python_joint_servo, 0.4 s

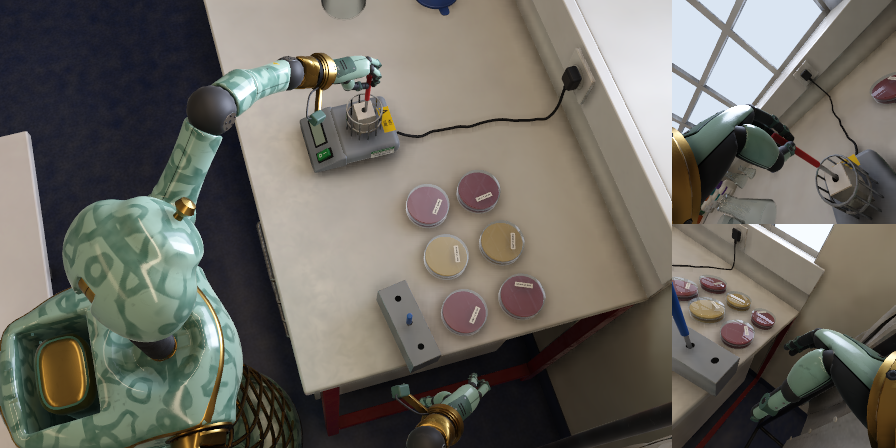R joints 115 48 49 101 83 26 -122, 478 -141 133, -3 34 -94, 99 13 1, 81, tips 13 -10 103, 18 89 104, 3 89 106. L joints 144 28 -30 87 -79 22 58, 494 436 214, 33 11 -94, -92 -16 -35, 1, tips 16 -38 99, 19 -52 104, 3 -51 103. Torso joints 782. Camera 239 -284 1421, 10 35 -93, 96 -27 0
right.servo_j([2.001, 0.842, 0.862, 1.757, 1.457, 0.458, -2.134])
right.gripper.move(0.081)
right.move_thumb(0.013, -0.010, 0.103)
right.move_index(0.018, 0.089, 0.104)
right.move_middle(0.003, 0.089, 0.106)
left.servo_j([2.520, 0.481, -0.532, 1.513, -1.383, 0.390, 1.012])
left.gripper.move(0.001)
left.move_thumb(0.016, -0.038, 0.099)
left.move_index(0.019, -0.052, 0.104)
left.move_middle(0.003, -0.051, 0.103)
torso.move(0.782)

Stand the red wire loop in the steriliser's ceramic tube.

right.servo_j([2.002, 0.843, 0.862, 1.758, 1.456, 0.458, -2.133])
right.move_thumb(0.013, -0.010, 0.104)
right.move_index(0.018, 0.089, 0.105)
right.move_middle(0.003, 0.089, 0.105)
left.servo_j([2.546, 0.464, -0.548, 1.509, -1.460, 0.388, 1.099])
left.gripper.move(0.024)
left.move_thumb(0.013, -0.022, 0.104)
left.move_index(0.019, -0.060, 0.105)
left.move_middle(0.003, -0.060, 0.104)
